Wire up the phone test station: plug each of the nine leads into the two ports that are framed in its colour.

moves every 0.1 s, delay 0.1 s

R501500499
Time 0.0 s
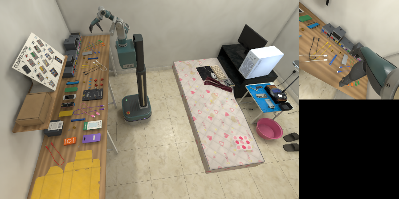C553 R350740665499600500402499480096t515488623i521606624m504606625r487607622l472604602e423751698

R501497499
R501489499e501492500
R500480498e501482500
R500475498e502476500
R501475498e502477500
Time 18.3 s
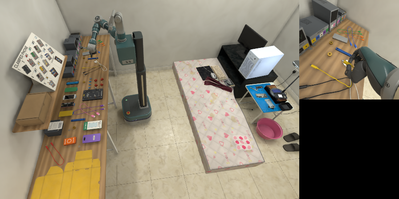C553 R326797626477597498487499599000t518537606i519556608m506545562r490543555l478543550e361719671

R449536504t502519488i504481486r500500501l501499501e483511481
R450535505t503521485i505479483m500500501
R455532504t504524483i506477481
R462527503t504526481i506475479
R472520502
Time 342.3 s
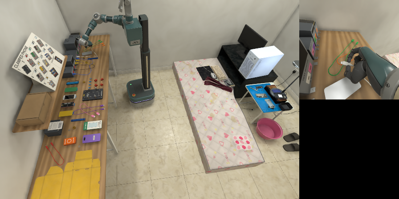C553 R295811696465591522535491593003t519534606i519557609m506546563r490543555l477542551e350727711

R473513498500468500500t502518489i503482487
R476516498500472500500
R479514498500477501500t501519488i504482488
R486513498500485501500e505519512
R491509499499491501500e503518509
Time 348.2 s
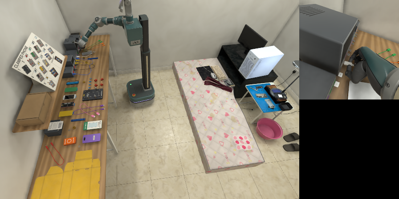C553 R272821693459591500488495599000t517537605i518559610m506545563r490543556l478541551e351737711

R501499500t501506497i501492496
R502499500t500499500i500501500
R502499499i500502500
R506499499501500498500t500498500i499502500
R510499500502500497500t501497500i500502500
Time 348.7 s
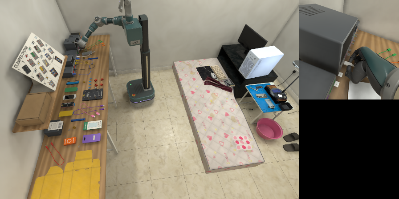C553 R272821693460592500488495599003t517535605i518561610m506545563r490543556l478541551e351736711

R513499501503500496500t500496501i499503500
R513499501503500497500t500497500r500500501
R509499500501500498500t500499500i500502499m500499505r500499502l500499501
Ri500500498m500499506r500498506l501498505
Rt500501501m500501507r500499504l501499504
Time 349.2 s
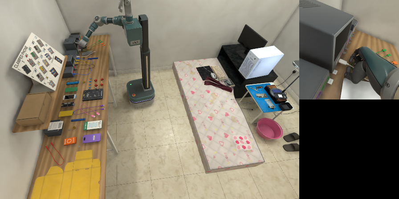C553 R277821694464593503488493599008t517531605i518564608m506544568r490541560l478540554e351735713

Ri500499499m500500506r500497504
Rm500500505r500498504l501499503
hold
Rm500500502r500501504l500499504
R501500500499500497500t501502499i501497499r500501502l500500502
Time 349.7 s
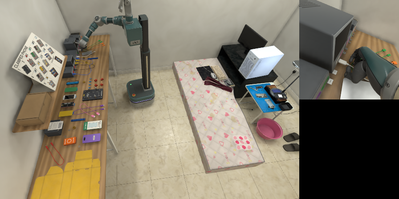C553 R277821694464593502488493599007t517532606i518563608m506544573r490539565l479539558e351735713

R500501500498500495500t500501500i500498500
R500502500498500494500t501503498i501496498m500500499
R500502500498500494500t500500501i500499500m500500501
Ri500500501m500500501
Rt500499501i500501501m500500501
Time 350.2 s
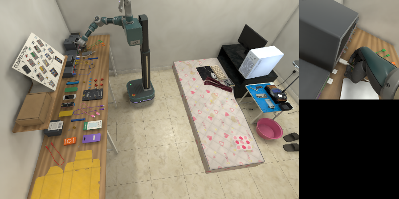C553 R277822694473596499488497599004t518534606i518560608m506543574r490540566l479539559e351736712

Rt500499500i500501500
R502499499500500500500t500504500i500495500
Rt500505500
R501499500
Ri501495500
Ri501495500
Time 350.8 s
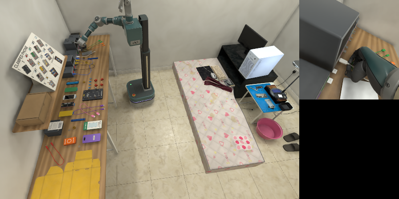C553 R277822694473596499488497599000t518537607i518556608m506543574r490540566l479539559e351736712

Rt500499498i500497498
Rt501508495i502490494m500500497r500501498l500501498
Rt502515491i503485490r500500497l501500497
Rt502516491i503485490m500500497l501501497
Rm500500497r500500497l501501498
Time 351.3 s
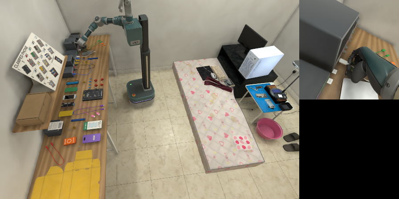C553 R277822694473596499488497599000t518538605i520552607m506544572r490540563l479539557e351736712

Rt502515491m500500497r500500497l501500498
Rm500500497l500500498
Rt502513492i503487492m500500497r500500497l500500498
R500498499t502509495i502491495m500500497l500500498
R498498498500501500500t501507497i501493497m500500497r500501497l500501498
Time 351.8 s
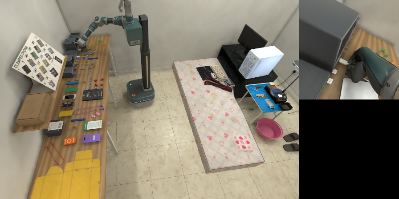C553 R277822694473596499488497599000t517538606i519552607m507544567r490540559l479540553e351736712

R497497497500503500500m500500497l500501498
R495498496500504500500t502509496i502491495m500500497
R493498496500504500500t502511494i502489493m500501498r499501499l500501499
R492498497500503500500t503513493i503488492
R492498497500502500500t504514492i503486490
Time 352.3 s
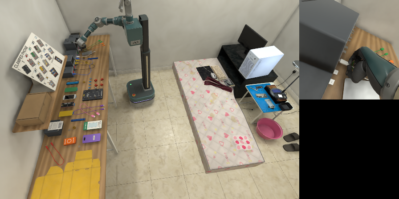C553 R276822694473596501493497600000t515538606i519553608m507544563r490541557l478541551e350738708

Rt504515491i503485489r500501499
Rt505515491i504484489
Rr500501499
Rt505515491
R494495495
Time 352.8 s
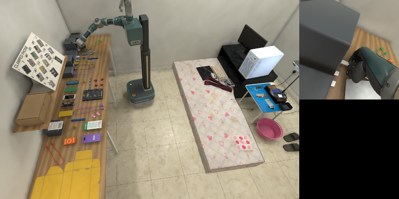C553 R275822694474596502495497600000t514539605i519553608m507545563r490542556l478542551e350738707

R493492494
R492491493
R494494494
hold
hold
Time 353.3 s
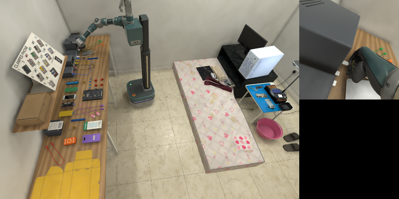C553 R275821693474597502495497600000t514539605i519553609m507545563r490543556l478542551e350738706

R497497497t505514492i503485490m500500501r500500501
R499498498t504507496i502493494m500498503r500500503l501499503
R501499499t503499500i500502498m500499507r500498508l501498507
R501499500t503496501i499506499r500499506l500498505
Rt502495502m500500506r500499503
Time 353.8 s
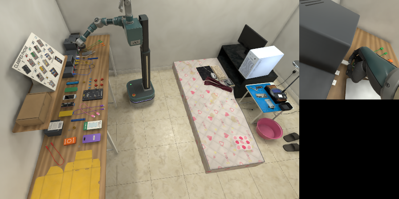C553 R275821693473596501494497600000t516538605i519558608m507543570r490541563l478540557e350737708

Rt502494502i499504500m500500503r500500502l500500502
R501499499r500500502
Ri499500500m499500502
R501499499t503493501i500502500r500500502l500500501
R501496499t503489502i500505500m500500502
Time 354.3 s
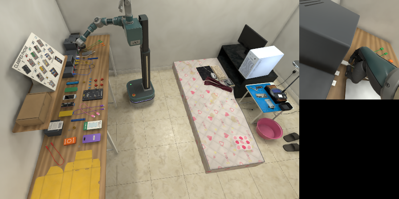C553 R275821693473596501494497600004t518533606i518561608m506543573r490541565l478540559e350737708

R503493499t501493500r500499501
R507487500t499499500
R512483501t498503499
R519478502
R527476504
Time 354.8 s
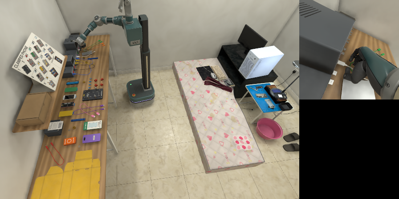C553 R279815694473596501494497600011t517528606i518565608m507543574r490540566l478539559e351732714

R536477505e508479529
R543480506
R545486505
R541491505
R531495503
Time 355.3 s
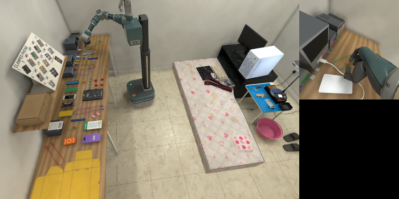C553 R300806697473596501494497600011t517529606i518565608m507543574r490540566l478539559e357724729

R520496502
R510498500
R504499500
hold
hold
B503499500
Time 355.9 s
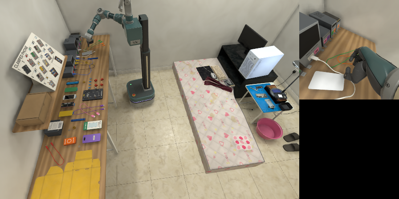C553 R304805697473596501494497600011t517529606i518565608m507543574r490540566l478539559e358723732

B512495500
B525489500
B537483500
B543480500
B543480499
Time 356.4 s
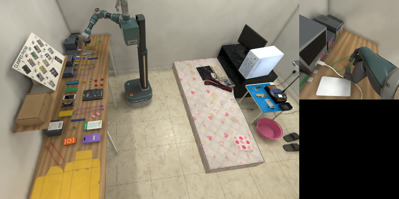C553 R289805699473596501494498600011t517529606i518565608m507543574r490540566l478539559e344723734

B538483499
B528487499
B515493500
hold
hold
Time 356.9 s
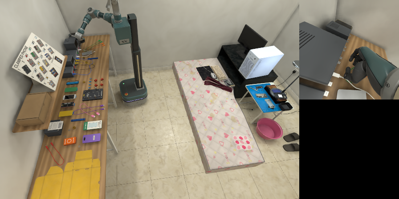C553 R275805701473596501494498600011t517529606i518565608m507543574r490540566l478539559e330723736

hold
hold
hold
hold
hold
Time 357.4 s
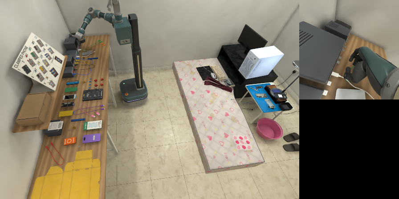C553 R276805701473596501494498600011t517529606i518565608m507543574r490540566l478539559e331723736

hold
hold
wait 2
R503500502500504500500t500499500i499500500
R506500505500509500500i499501500
R510501510501515501500
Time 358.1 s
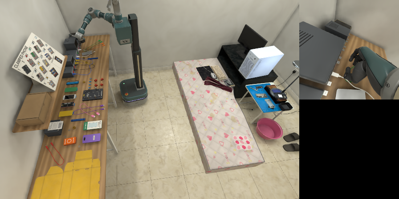C553 R277805702473596502498497600011t517529606i518565608m507543574r490540566l478539559e331723736

R514502515501522501500
R517502519501528501500
R519501522502533501500
R520501524502534501500
R520501524502535501500
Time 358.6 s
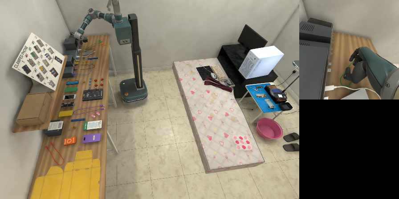C553 R285806713476595518547496588012t517528606i517566608m507543574r490540566l478539559e331727737

R520501524502535501500
R520500524503535501500
R519499525503535500500
R519499525502535500500e506501510
R519499524502534500500e506496510
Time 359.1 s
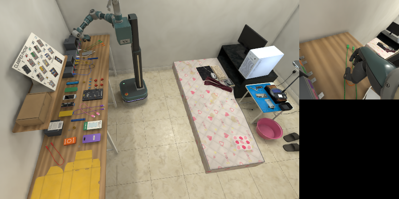C553 R295806725488594532587494549012t517528606i517566608m507543574r490540566l478539559e334730742

R519499524502534499500e507498511
R519500524502534499500e511503515
R519501525502535499500e513505517
R518504524503535499500e512507515
R517508523502535499500e511509514
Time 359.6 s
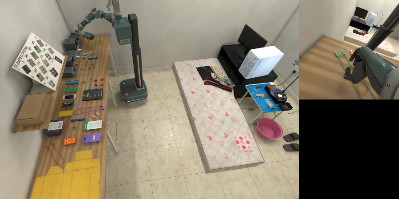C553 R306807739513592537598492484012t517528606i517566608m507543574r490540566l478539559e340730750

R516513521502534499500
R516517521502533499500
R515518519502528499500
R513516517502522499500
R511513512501515500500
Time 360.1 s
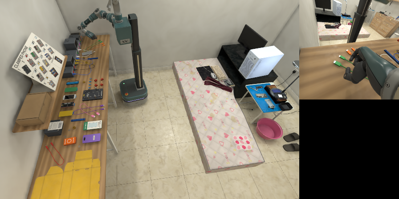C553 R314815749533590528576492436012t517528606i517566608m507543574r490540566l478539559e346735756

R509509509501509500500
R505504504
R502501501500501500500
hold
hold
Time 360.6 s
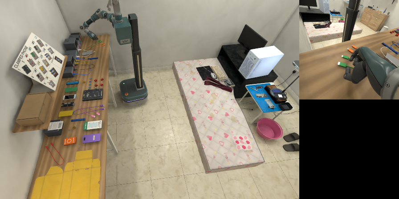C553 R316818752535590526571493429012t517528606i517566608m507543574r490540566l478539559e348736757

hold
hold
R502498498
hold
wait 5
R506504500500497500500
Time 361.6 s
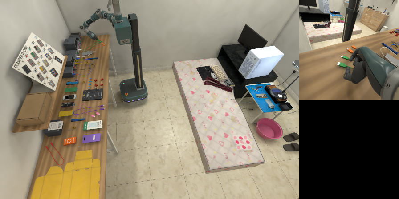C553 R316818751535590526571493430012t517528606i517566608m507543574r490540566l478539559e348736758

R510510501500495500500
R513516503500494500500
R513519503500494500500
R510518502
R505514500
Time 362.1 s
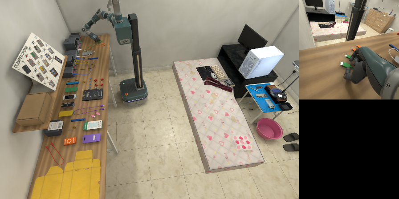C553 R321826753533590528577492436012t517528606i517566608m507543574r490540566l478539559e349739758

R502509500
R501505499
R501504499t500502500i500497500
Rt500505500i500496500
hold
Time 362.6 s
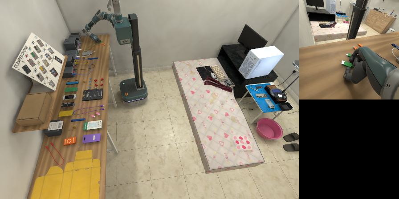C553 R322827753533590528577491436010t518530606i518566607m507543574r490540566l478539559e348740757

R500504500i500496500
Ri500496500
hold
Rt500501500
Rt500502500i500496500
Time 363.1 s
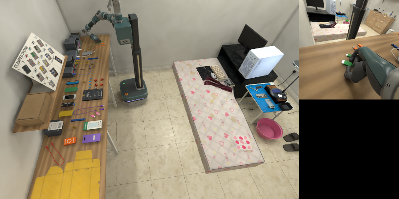C553 R322827752534590527577491436006t518533606i518565608m507543574r490540566l478539559e348740756

hold
Rt500502500i500496500
Ri500496500
Rt500499499i500498499
Rt501504497i501493497m500500498r500500498l501500499
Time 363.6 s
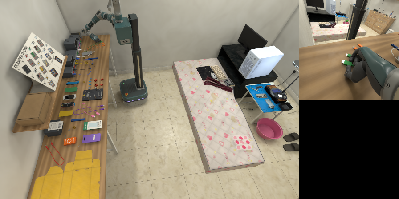C553 R321827752534590527577490436004t518535606i518564608m507543574r490540566l478539559e348740756

Rt501510494i501489494m500500497r500500497l501500497
Rt502512494i502488495m500500497
Rt501512494m500500497r500500497
Rm500500497r500500497l501501498
Rm500500497l501501498
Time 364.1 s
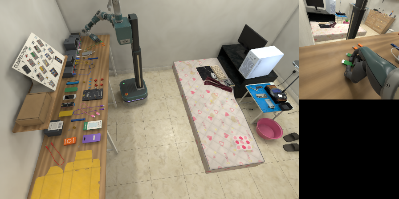C553 R321827752534590527576491436003t519535606i519562606m507543570r490540562l479540556e348740756

Rm500500497r500500497l500500498
R501499500500500500500m500500497l500500498
Rm500500497r500501497l500500498
Rt501513493i501488495m500500497l500501498
hold
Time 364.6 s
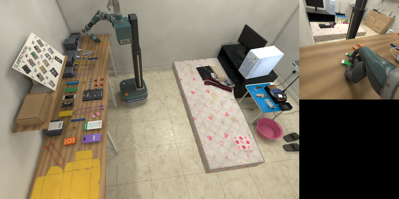C553 R321827753534590527576490436003t518535606i519562607m507543565r490541558l479541552e348740756

R502499499500500500500m500501498r500501498l500501499
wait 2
Rm500501499r499502499
Rr499501500
Rt500506497i501494497
Rt500499500i500499500m500499501r501499500
Ri500501500
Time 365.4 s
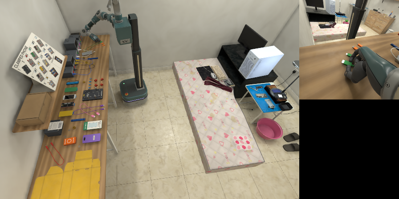C553 R321827753534590527576490436004t518535606i518562608m507545562r490542556l478542551e348740757

Rt500498500i500502500
Rt500497501i500503500
Rt500496502i499504500
Rt500497500
hold
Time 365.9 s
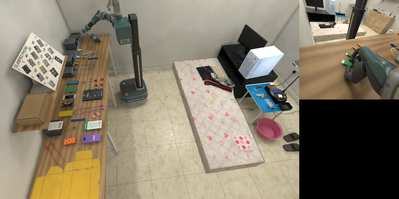C553 R321827752534590527576490436009t518531607i517566608m507544563r491542556l478542551e348740757

Ri500499500
Ri500499500
hold
hold
hold
